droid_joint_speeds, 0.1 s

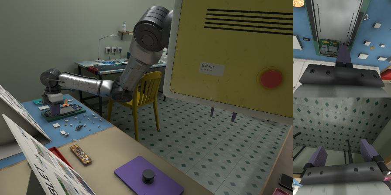R joints 81 18 -116 99 -104 64 -94, 448 -35 908, 0 0 -100, 0 -100 0, 94. L joints 32 26 108 89 -39 -100 -140, 64 720 885, 0 0 -100, -36 -93 0, 0. Torso joints 445. Base. Camera -499 28 1310, 87 34 -37, 40 -91 9

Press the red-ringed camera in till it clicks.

[0.00, 0.00, 0.00, 0.00, 0.00, 0.00, 0.00, 0.00, -0.01, -0.01, 0.01, -0.03, 0.01, 0.03, 0.02, 1.00, 0.000, 0.000, 0.000, 0.00]
